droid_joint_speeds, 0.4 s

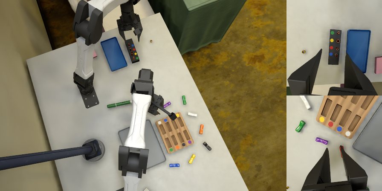R joints 60 45 53 82 103 -68, 346 45 85, 20 -12 -97, -78 -63 -8, 30. L joints -33 27 82 86 76 45, 352 407 101, -7 -33 -94, -98 18 1, 59. Camera 198 -125 1061, 10 26 -96, 93 -38 0

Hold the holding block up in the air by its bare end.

[0.16, 0.24, -0.38, 0.09, 0.04, -0.54, 0.64, -0.18, 0.22, 0.05, -0.18, -0.05, 0.04, 0.22]
